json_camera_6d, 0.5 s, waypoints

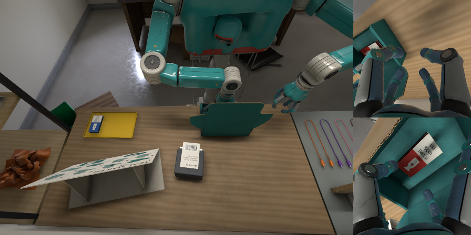R 216 -31 823, 7 52 85, -2 85 -52, 62, tips 0 -38 123, 93 0 111, 0 38 123, -93 0 111. L 443 -53 743, -14 51 85, 96 -15 25, 40, tips 0 26 123, 27 0 123, 0 -27 123, -27 0 123. Base. Camera 810, -7 -52 -85
{"right": {"position": [0.216, -0.031, 0.823], "rotation": [0.997, -0.019, -0.072, -0.022, 0.854, -0.521], "gripper": 0.062, "thumb": [0.000, -0.038, 0.123], "index": [0.093, 0.000, 0.111], "middle": [0.000, 0.038, 0.123], "ring": [-0.093, 0.000, 0.111]}, "left": {"position": [0.443, -0.053, 0.743], "rotation": [-0.256, -0.845, 0.469, 0.957, -0.152, 0.248], "gripper": 0.040, "thumb": [0.000, 0.026, 0.123], "index": [0.027, 0.000, 0.123], "middle": [0.000, -0.027, 0.123], "ring": [-0.027, 0.000, 0.123]}, "base": [0.000, 0.000, 0.000]}

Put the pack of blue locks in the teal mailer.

{"right": {"position": [0.022, -0.048, 0.830], "rotation": [0.866, -0.456, 0.206, 0.496, 0.726, -0.477], "gripper": 0.062, "thumb": [0.000, -0.037, 0.123], "index": [0.097, 0.000, 0.108], "middle": [0.000, 0.038, 0.123], "ring": [-0.096, 0.000, 0.108]}, "left": {"position": [0.443, -0.053, 0.743], "rotation": [-0.256, -0.845, 0.469, 0.957, -0.152, 0.248], "gripper": 0.040, "thumb": [0.000, 0.027, 0.123], "index": [0.027, 0.000, 0.123], "middle": [0.000, -0.027, 0.123], "ring": [-0.026, 0.000, 0.123]}, "base": [0.000, 0.000, 0.000]}
